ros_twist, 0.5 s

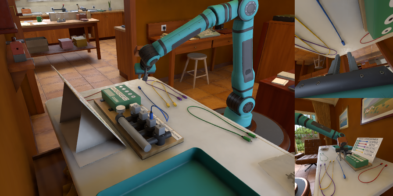R 699 -115 111, 0 -65 -76, 100 -4 3, 24. Camera 980 999 558, -24 -86 -46, -96 27 -1

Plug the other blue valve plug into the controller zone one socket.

twist: {linear: {x: -0.002, y: -0.049, z: -0.073}, angular: {x: -0.06, y: 0.03, z: 0.02}}
gripper: {position: 0.024}
